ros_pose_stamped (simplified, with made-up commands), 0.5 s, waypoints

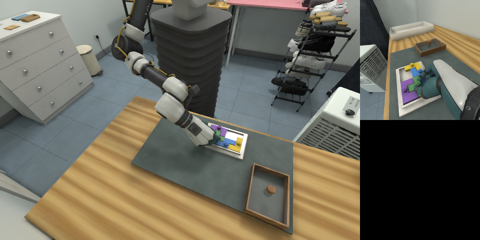R 444 -344 47, 17 65 -74, 97 -26 0, 4, tips 16 33 124, 16 59 125, 7 44 67, -10 41 60, -21 40 54. Base. Camera 632 -685 569, -49 43 -76, 69 73 -4
pose: {position: {x: 0.4445, y: -0.3440, z: 0.0474}, orientation: {x: -0.740, y: -0.568, z: -0.286, w: 0.218}}
gripper: {position: 0.0037}
thumb: {thumb_x: 0.0156, thumb_y: 0.0326, thumb_z: 0.1240}
index: {index_x: 0.0157, index_y: 0.0586, index_z: 0.1255}
middle: {middle_x: 0.0068, middle_y: 0.0440, middle_z: 0.0674}
ring: {ring_x: -0.0097, ring_y: 0.0413, ring_z: 0.0601}
little: {little_x: -0.0215, little_y: 0.0403, little_z: 0.0545}
base: {forward: 0.0000, left: 0.0000, turn_left: 0.000}

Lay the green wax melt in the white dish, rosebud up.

pose: {position: {x: 0.4444, y: -0.3440, z: 0.0474}, orientation: {x: -0.743, y: -0.565, z: -0.286, w: 0.216}}
gripper: {position: 0.0146}
thumb: {thumb_x: 0.0156, thumb_y: 0.0251, thumb_z: 0.1240}
index: {index_x: 0.0148, index_y: 0.0676, index_z: 0.1255}
middle: {middle_x: 0.0068, middle_y: 0.0436, middle_z: 0.0701}
ring: {ring_x: -0.0097, ring_y: 0.0408, ring_z: 0.0626}
little: {little_x: -0.0215, little_y: 0.0403, little_z: 0.0560}
base: {forward: 0.0000, left: -0.0001, turn_left: 0.001}
